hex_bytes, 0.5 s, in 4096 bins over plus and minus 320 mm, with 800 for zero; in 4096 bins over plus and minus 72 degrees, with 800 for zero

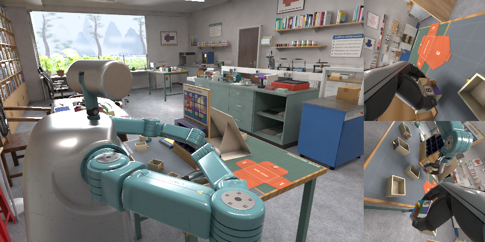R 128 496 705, 34 94 -4, 12 0 99, 48, tips 15 15 124, 21 78 125, 4 78 125. L 122 546 999, -15 91 38, -92 1 -38, 48, tips 16 -14 124, 21 -77 125, 4 -77 125. Base. Camera 628, -1 30 95, 100 3 0

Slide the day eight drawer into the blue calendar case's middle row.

800800800800800800A698008008008008008008008008007889AE7CA9837FAB6FA7D800800800800800800800800800800800800
